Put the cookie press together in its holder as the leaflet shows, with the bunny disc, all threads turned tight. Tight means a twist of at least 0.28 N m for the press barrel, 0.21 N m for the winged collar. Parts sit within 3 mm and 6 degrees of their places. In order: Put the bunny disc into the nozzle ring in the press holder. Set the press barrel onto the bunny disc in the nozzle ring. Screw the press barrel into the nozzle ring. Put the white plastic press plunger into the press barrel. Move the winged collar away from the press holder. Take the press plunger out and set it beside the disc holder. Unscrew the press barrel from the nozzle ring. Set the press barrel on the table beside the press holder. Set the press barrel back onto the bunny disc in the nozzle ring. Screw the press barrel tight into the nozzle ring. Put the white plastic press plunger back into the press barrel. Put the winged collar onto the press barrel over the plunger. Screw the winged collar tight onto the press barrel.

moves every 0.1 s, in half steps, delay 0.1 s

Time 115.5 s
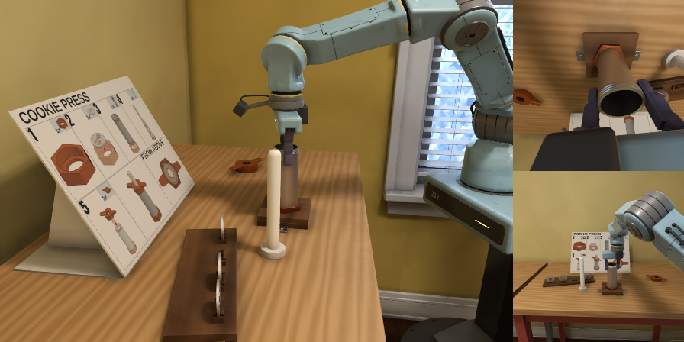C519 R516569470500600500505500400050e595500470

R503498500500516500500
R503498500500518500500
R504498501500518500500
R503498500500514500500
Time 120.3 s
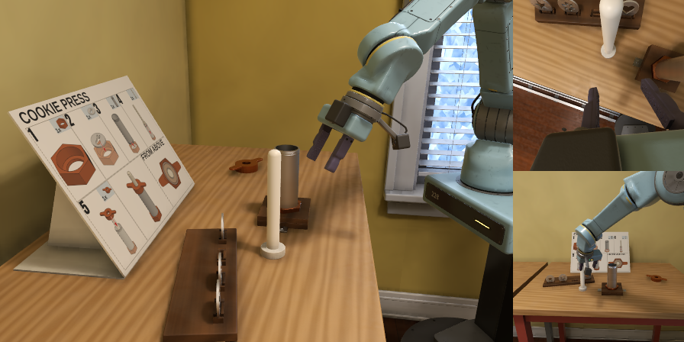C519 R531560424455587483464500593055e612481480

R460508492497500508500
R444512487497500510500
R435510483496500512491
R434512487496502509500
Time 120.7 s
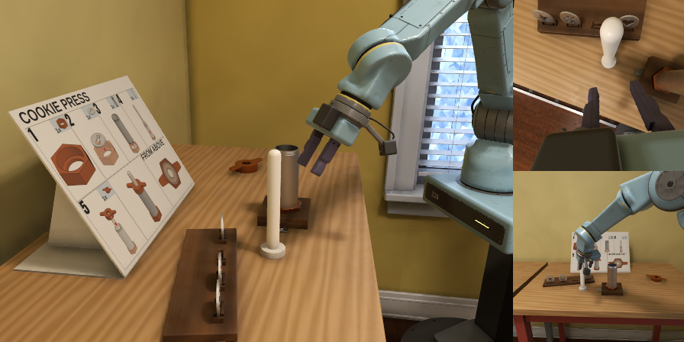C519 R522562422450584481464499593040e606486477

R440512492498500506493
R457506497
R470502503499500502500
R485500503
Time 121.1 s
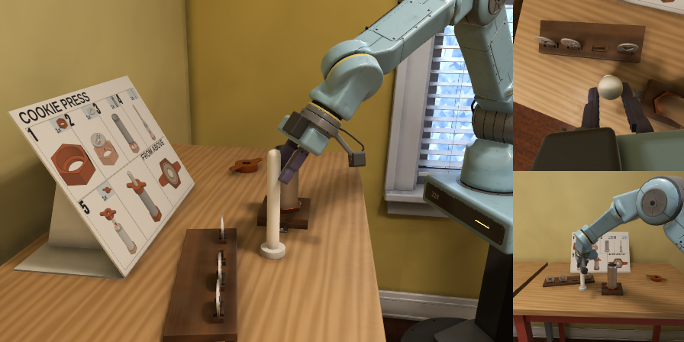C519 R510563421447582480464499593028e599492476

hold
hold
R500500500500500500472
hold
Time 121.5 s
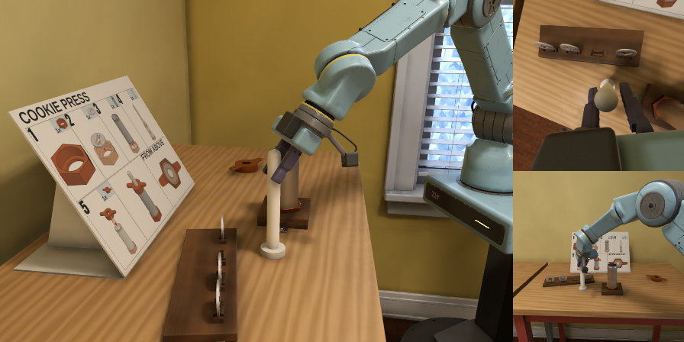C519 R509564421446582480464500593028e599492476

hold
hold
hold
hold
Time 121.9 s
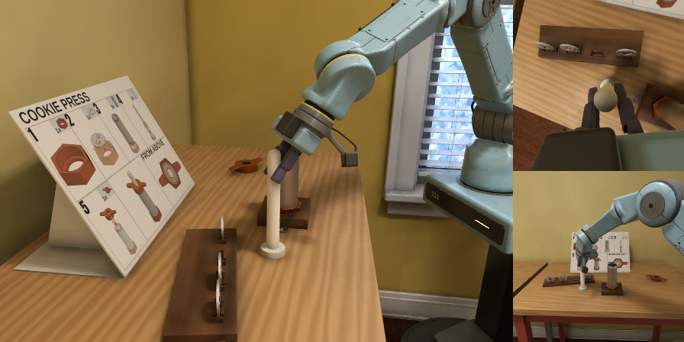C519 R509563421446582480464500593021e599492476

hold
hold
R502478501
R502454504
R507428518500504497500
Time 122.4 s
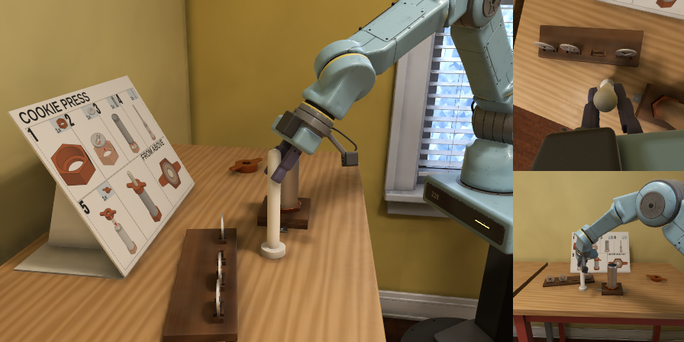C519 R509560421446582480464500593021e600491477

R513414533501508496500
R518402549501512496500
R522400560500514493500
R525406569502514491500
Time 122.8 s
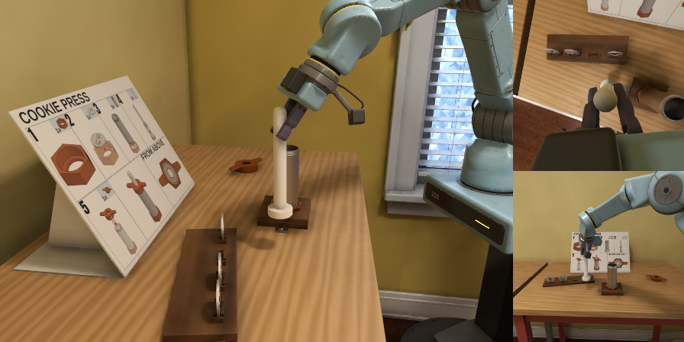C519 R512544428447583483469500595021e604484482

R528410579502516491500
R533422588502520491500
R537438596502522491500
R539464600502522491500
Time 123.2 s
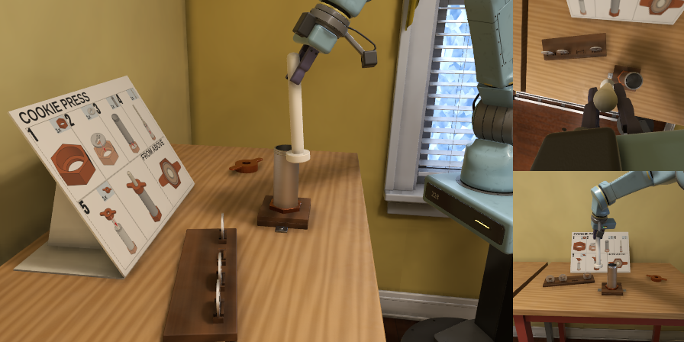C519 R518525445451586490482501598021e613474492

R539488600503522490500
R532508577503518492500
R523514553502514494500
R512510527
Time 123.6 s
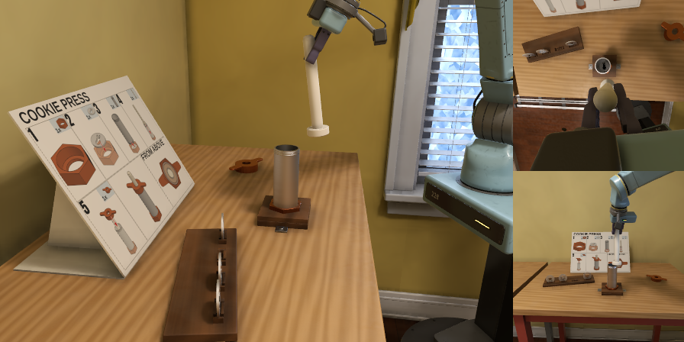C519 R526521464455589498497501600021e622467502

R503504510
hold
hold
R483500492
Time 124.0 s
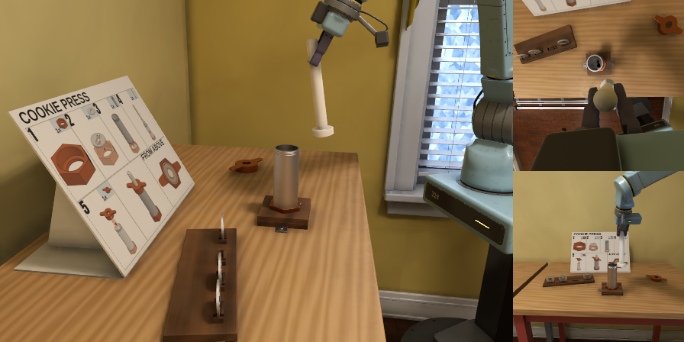C519 R528522468456590500500500600021e623466504

R467500484
R451504478
R444502475502500501500
R445504476
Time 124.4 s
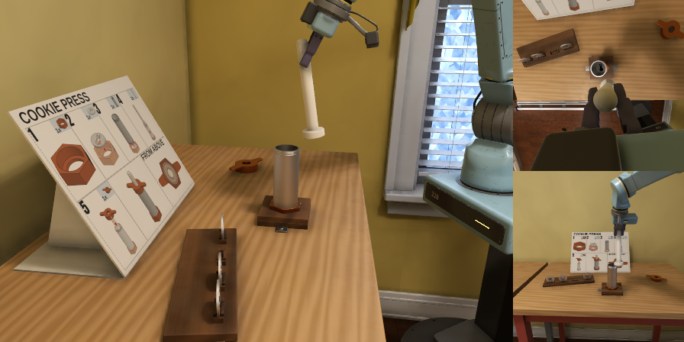C519 R521522465457590500500500600021e617470500

R455508480
R469510488
R482516494
R494516498
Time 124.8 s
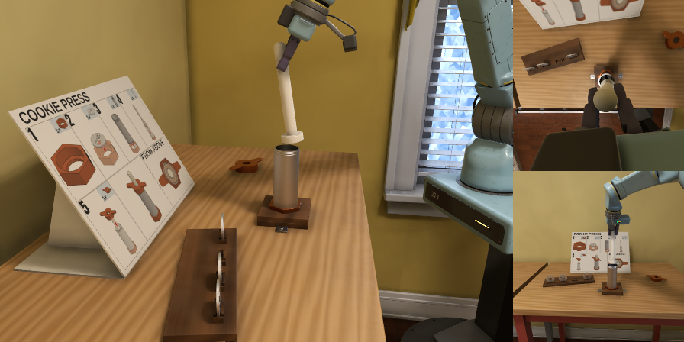C519 R511524461456590500500499600021e607476494

R497512500
R493506500
R490504500
R502502501501500508500
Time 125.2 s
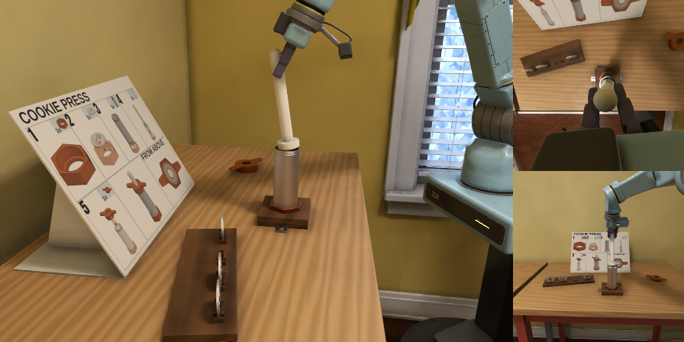C519 R510527461456590500500500600021e607477494

R514500501501500516500
R523500500499500517500
R522504501499500514500
R520504500500500510500
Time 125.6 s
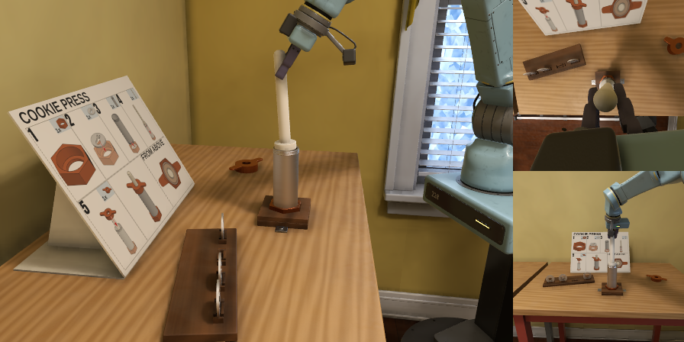C519 R512527461448586500500500600021e612474495

R516504499501500508500
R508504499501500506500
hold
hold
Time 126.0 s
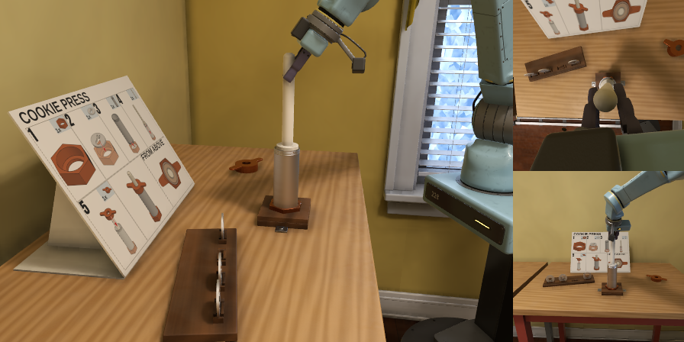C519 R515528461443582500500499600021e617471495

hold
R502518501
R502540501
R500560500
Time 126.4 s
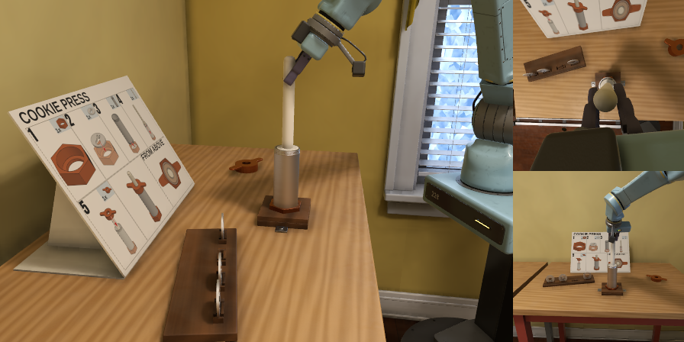C519 R515532461442582500500500600021e616472495

R500568500
R500570500
R502566501
R502556501
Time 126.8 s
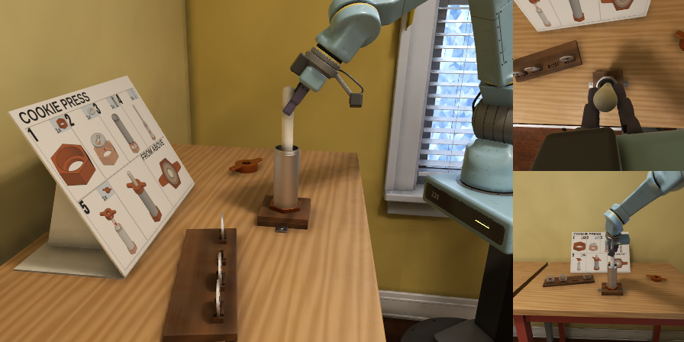C519 R515547461443582500500500600021e613474491

R502544501
R502532501
R502526501
R500522500
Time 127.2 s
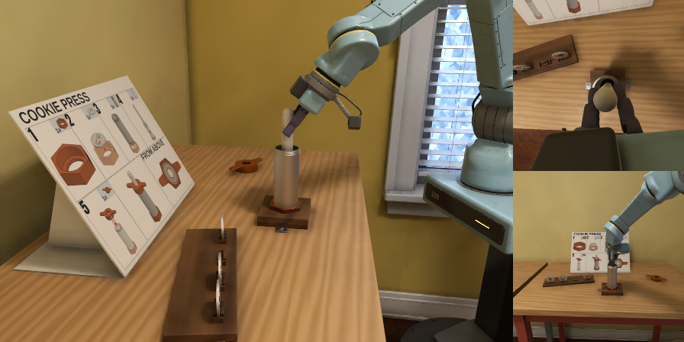C519 R515555461442582500500500600021e612476489

R500522500
R500514500
hold
hold
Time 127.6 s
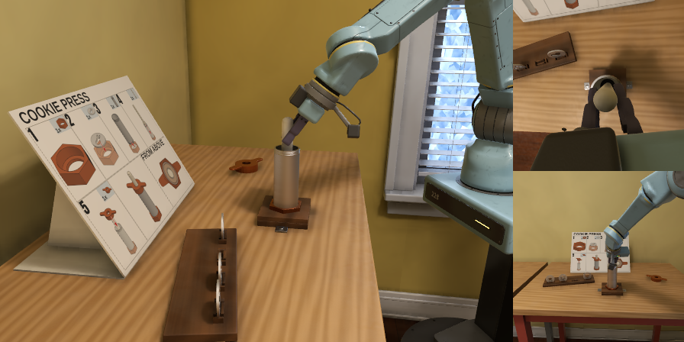C519 R515559461443582500500500600021e611477488

R502500501500500500521
hold
hold
hold
hold
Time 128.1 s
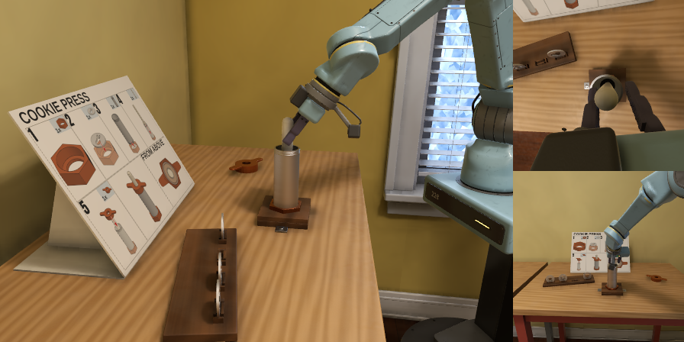C519 R515559461443582500500500600042e611477488

hold
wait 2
R506482492
R515460484
R529436489
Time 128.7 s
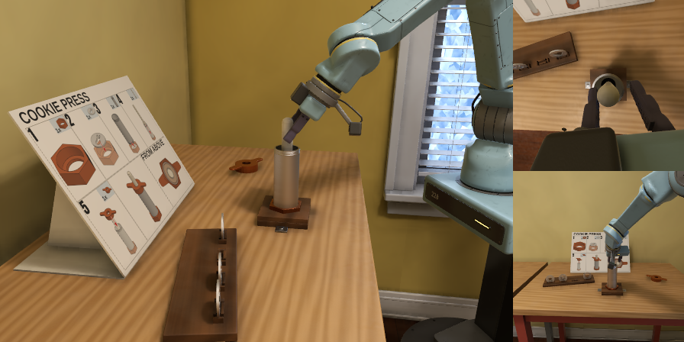C519 R516556460443582500500500600042e612477488

R534424506501498498530
R516430542502492497500
R491454581501484496500
R475484602500482493500
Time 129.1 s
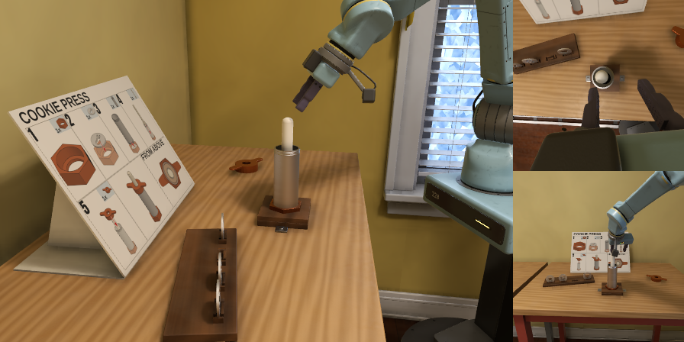C519 R520540468444583497493499600065e619469499

R474508603502480494500
R473530598501480496500
R475546599500482497500
R477558596500482497500
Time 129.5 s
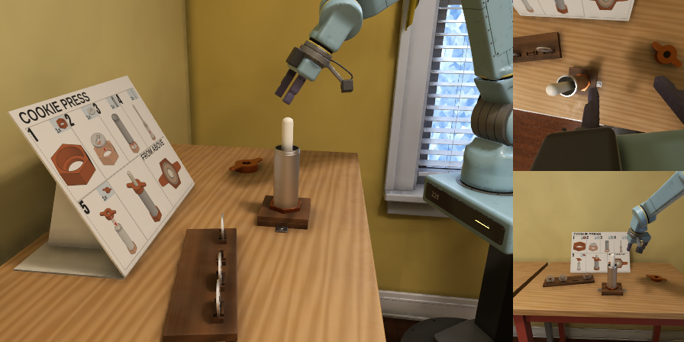C519 R515544487448585491481499598072e615468510

R478566591501482496500
R479570590501484496500
R479574587501484498500
R479576587501482498500
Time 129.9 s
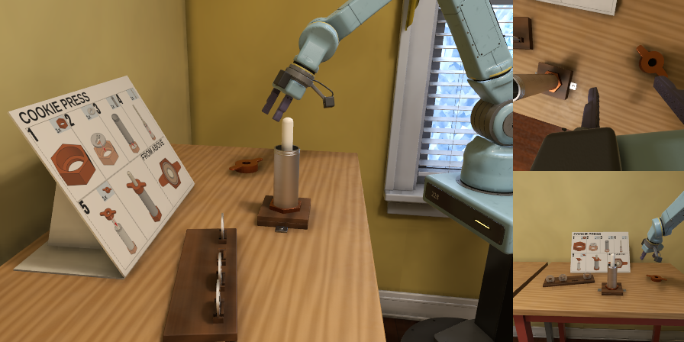C519 R510559507452586485468499595072e605471523

R478576589500482497500
R480570585498484499500
R482564579498486499500
R486550565500488500500
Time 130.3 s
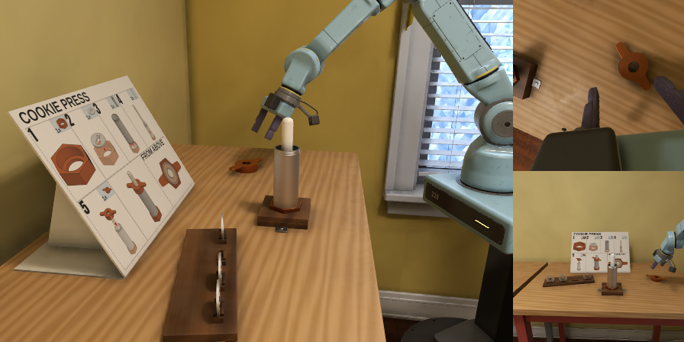C519 R506574526455587478456500590072e594479542

R488534546500490500500
R495518524
R498508509
R500500500
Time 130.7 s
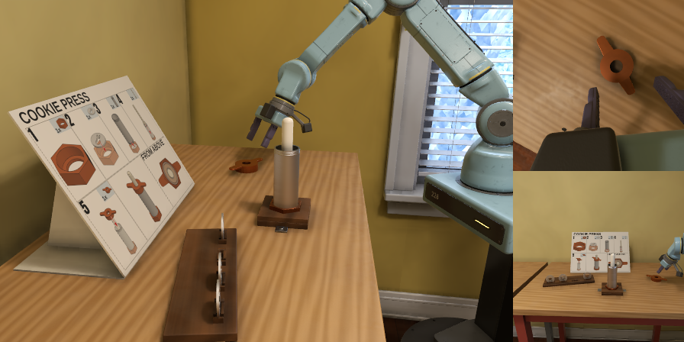C519 R503581534456587476451500587072e589486553

hold
hold
R495512496498500503500
R488530493495500506500
R484542491496502509500
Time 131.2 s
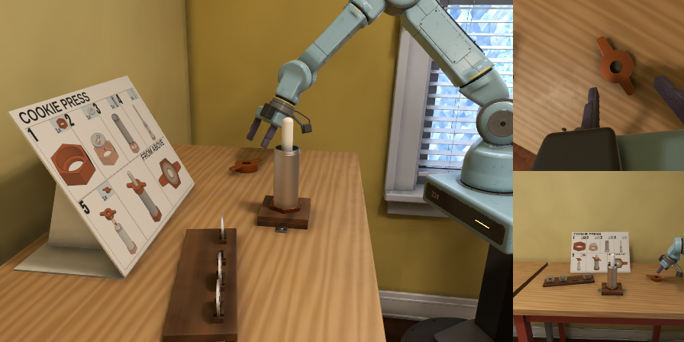C519 R503582534455586475451500587072e589487554

R481546488496502509500
R483542487495500506500
R482536491
R484526491
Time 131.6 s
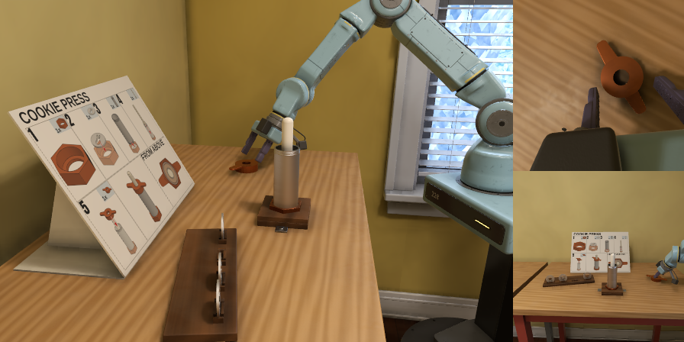C519 R499592531450582472452500588072e582495559

R488522493502500501495
R491514498
R494504505
R495500506
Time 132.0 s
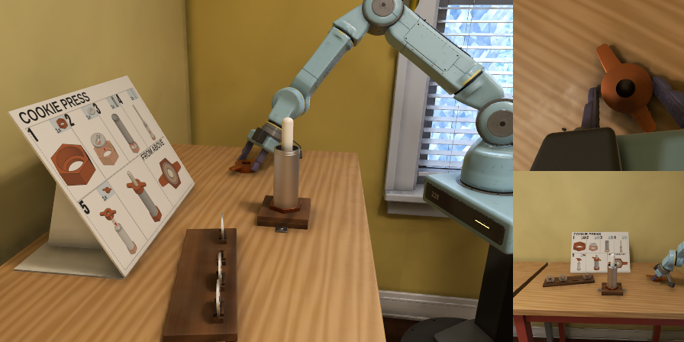C519 R496596531450582473452500588067e579498559

hold
hold
R500500500500500500460
R500500500500500500460
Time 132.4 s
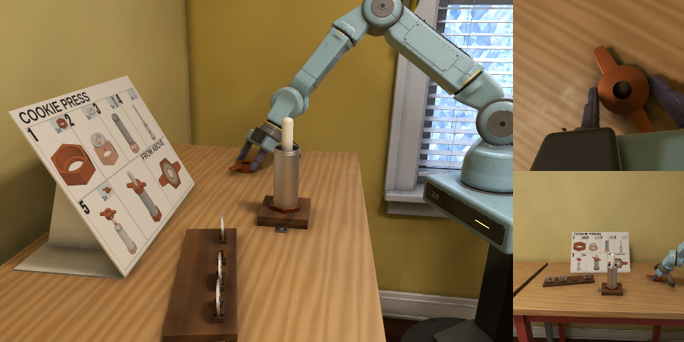C519 R496596531450582473452499588067e579498559

R500500500500500500460
R500502500498500499490
R500500500500500500490
R500502500500500500490
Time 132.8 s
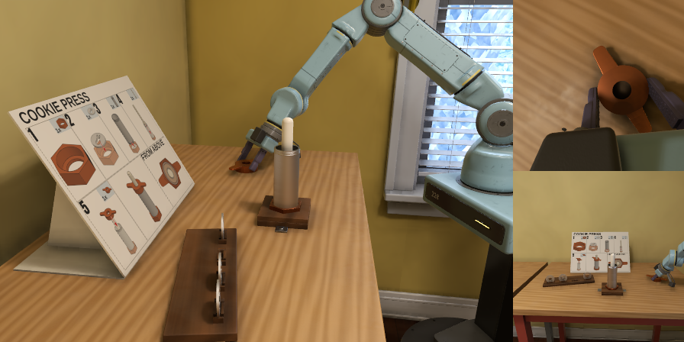C519 R495596531450582473452500588061e579498559

hold
hold
R501482498
R501460496
R507440480501496498500
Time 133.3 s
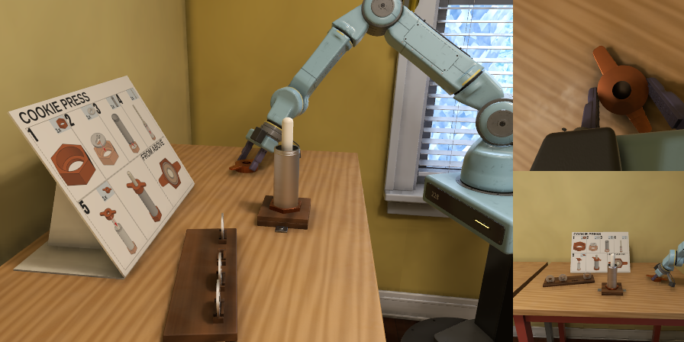C519 R496595531450582472452500588061e580498559

R515434461502490497500
R522426441504484498500
R527422432504482498500
R529420426502482497500
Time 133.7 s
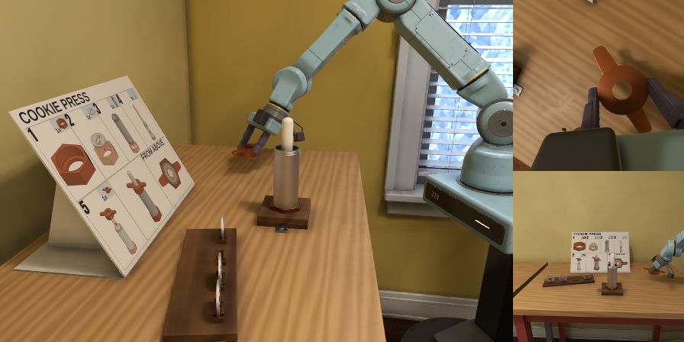C519 R499578521454583470444499583061e588486549

R528420428502482497500
R526418429502482497500
R528416428502482497500
R529418429502480497500
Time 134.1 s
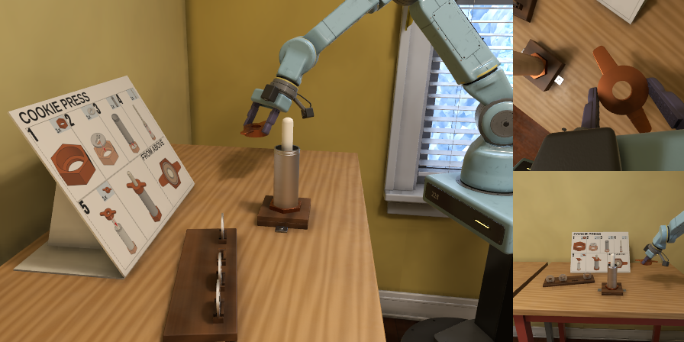C519 R505563508459585467435498576061e594479542

R528422428501480498500
R528428423501480498500
R533432417501478498500
R535442411501476498500
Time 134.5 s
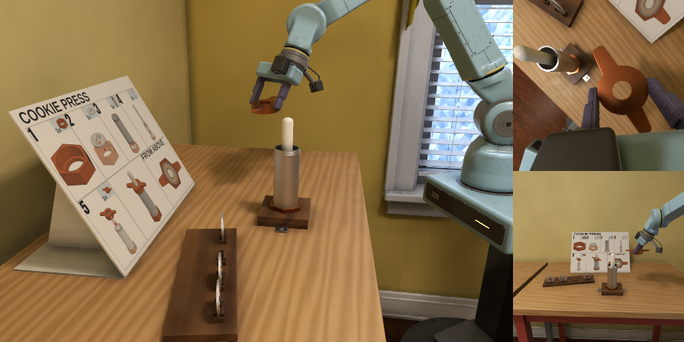C519 R511546491466586463425498566061e601474535

R536458407501474498500
R536484407500476497500
R533508414498478499500
R526518437498482499500
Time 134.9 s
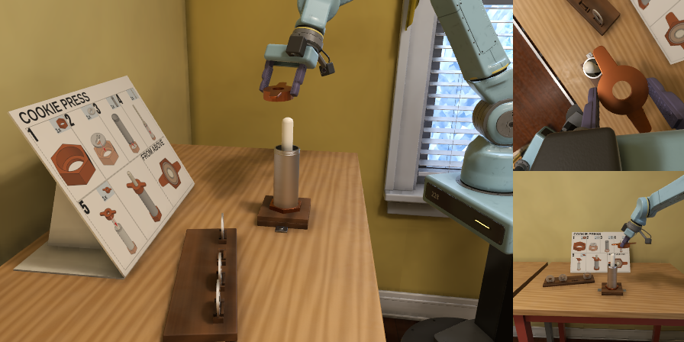C519 R519537471474587458414499551061e603472529

R518516456500488500500
R509510479500494500500
hold
hold
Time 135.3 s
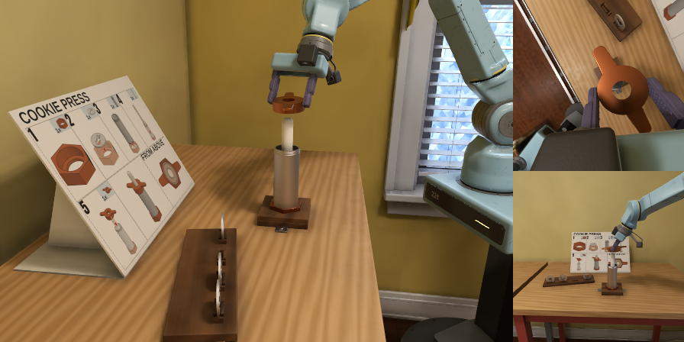C519 R523540461479587455409500542061e600474526

hold
R499514494
R499530492
R499540494
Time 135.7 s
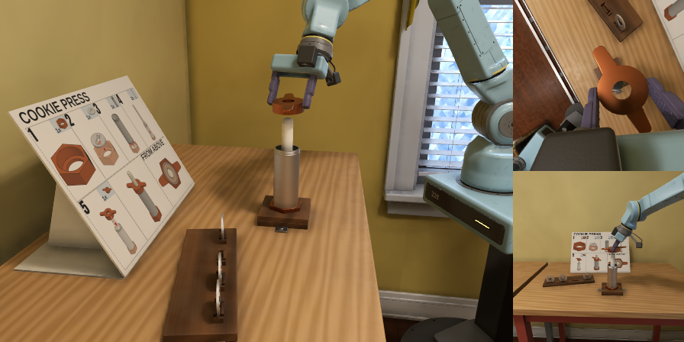C519 R523541461479587455409500542061e600474526

R500540500503500500500
R498542499506500499500
R498542496507500498500
R499540494508500496500
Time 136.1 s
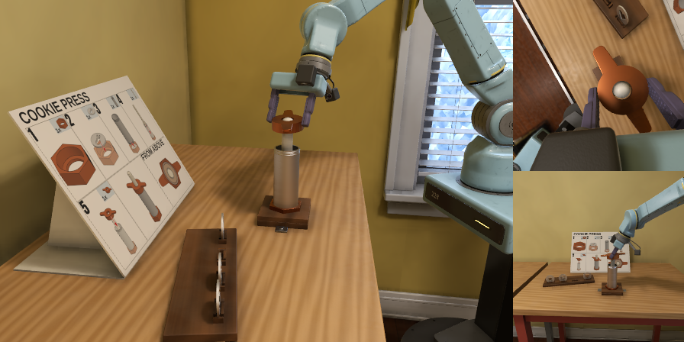C519 R523550460479588457409499542061e596476524

R498536496508500496500
R500524497
R499514502
R502506507
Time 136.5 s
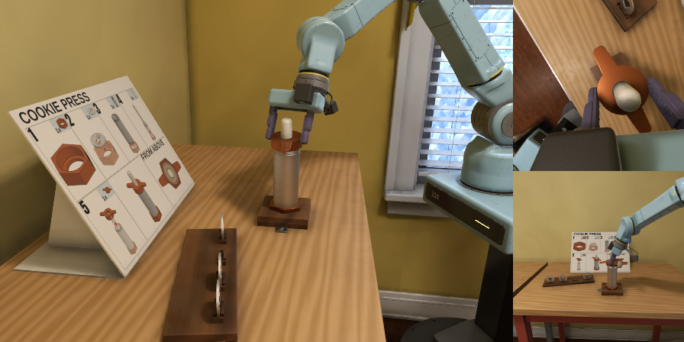C519 R522558459482590461409500541061e593479521

R506504509
R506502509495500504500
R501502506488500506500
R500504503485500506500
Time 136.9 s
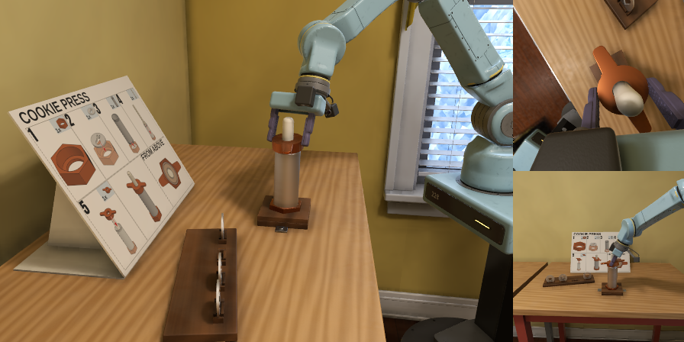C519 R523559460481589459409499541061e593478523

R500504500485502506500
R500504497488502506500
R498504496492500504500
R498506496
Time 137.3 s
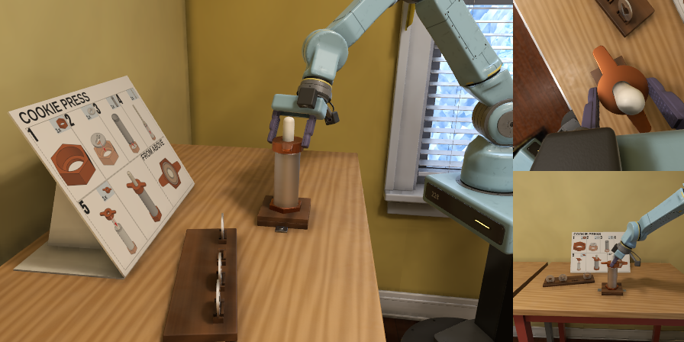C519 R523560460476583450409499542061e592479529

R500504500
hold
hold
R500502500500506500500
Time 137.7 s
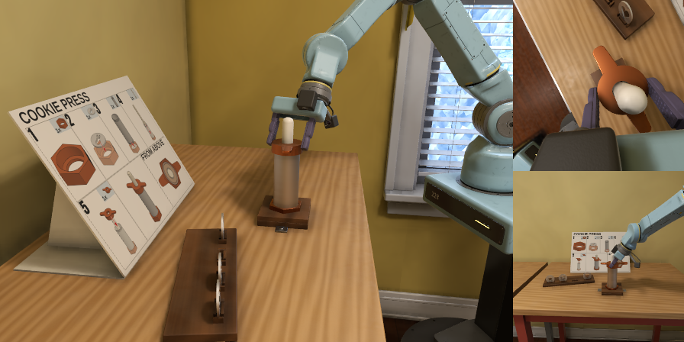C519 R523561460476583449409499542061e592479530

R498502499500514500500
R498504496500518500500
R496504495501522498500
R495506496501522498500
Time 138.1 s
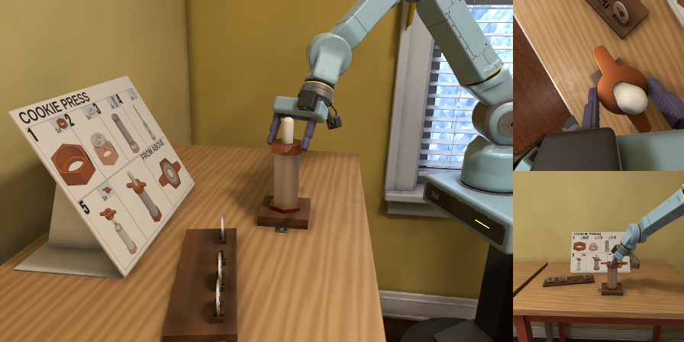C519 R523561459471582451413499549061e594478527

R497506498500518500500
R498506499500512500500
hold
hold
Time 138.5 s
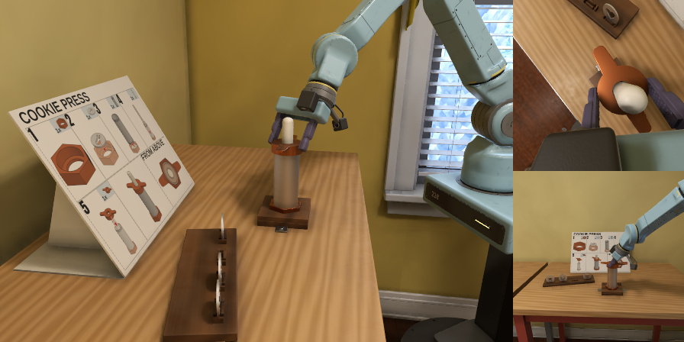C519 R522561458466582455420499559061e596476522

R500506503
R499506502501502498500
R496506499501518498500
R494506495501534498500
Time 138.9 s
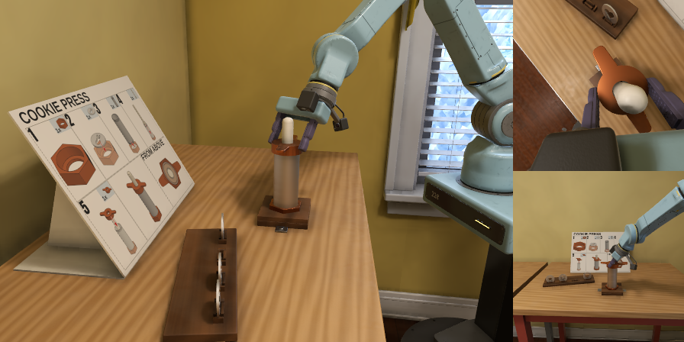C519 R522561458465582455420499560061e596476522

R494506495500540500500
R492506497500542500500
R490506497501546498500
R488504496501548498500e530504422
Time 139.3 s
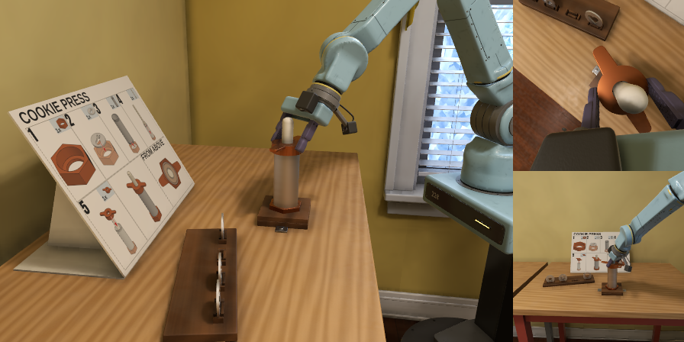C519 R520561457454582466439500579061e602474509

R490504497501542498500
R493504500500532500511
hold
R497502500502506501500
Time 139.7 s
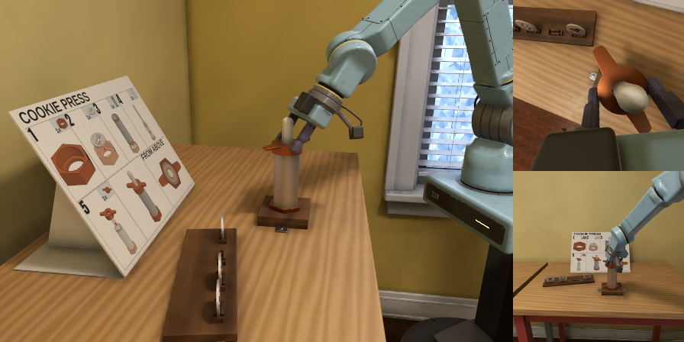C519 R518562456447583480465500594063e608475495

hold
hold
hold
R507488498
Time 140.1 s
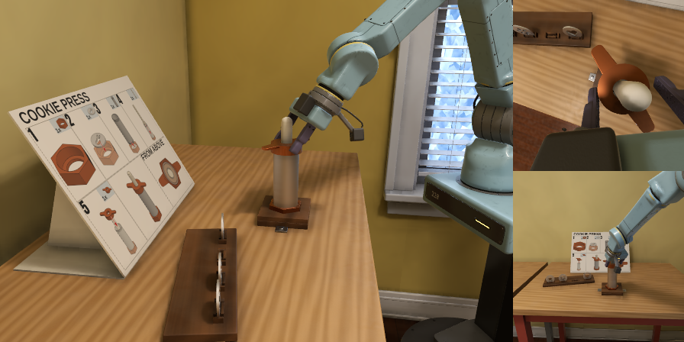C519 R518562456446582482467499595072e608476493

R512476494500500497500
R502466494500500493500
R485466493505498486500
R491478496513492477500
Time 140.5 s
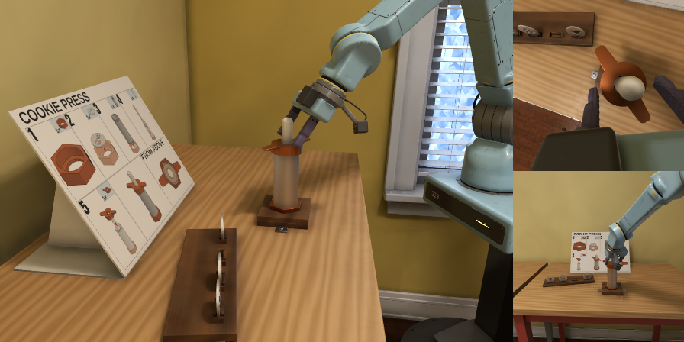C519 R519557455448584482467500595072e610474495

R504494501520482467500
R514502505527466465500
R517504508528452466500
R520504510524444465500
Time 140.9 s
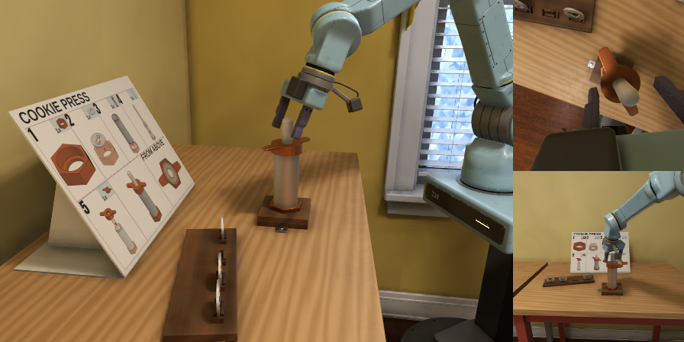C519 R519554455469595490454495588072e603478495

R519504515522438464500
R515504519518426473500
R517504523512412481500
R513502530506404489500
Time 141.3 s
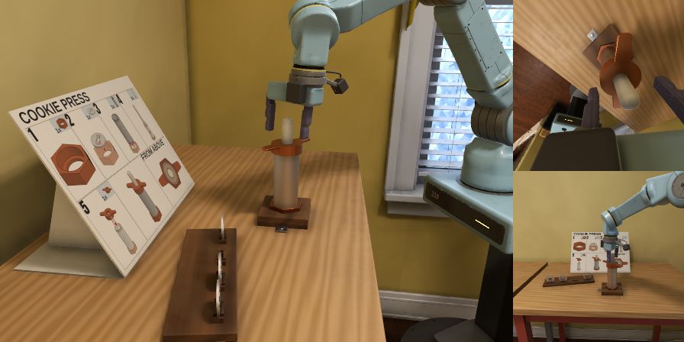C519 R523555459497600499413498549072e594483499

R506502532504398495500
R500500530501398498500
R495500529498398499500
R488500529498398499500
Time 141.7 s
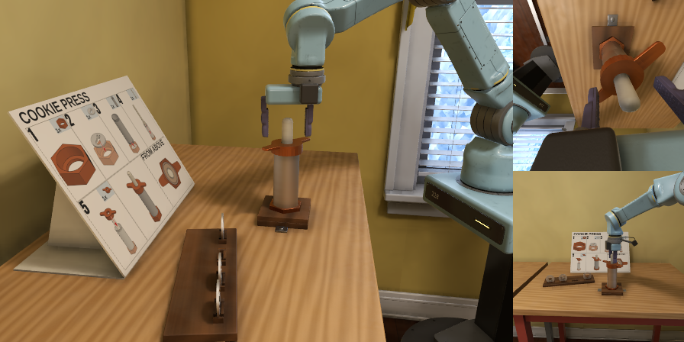C519 R525555466500600500403500475072e592482507

R483500525500398500500
R481500521500402500500
R479502517498412499500
R479502511498426499500
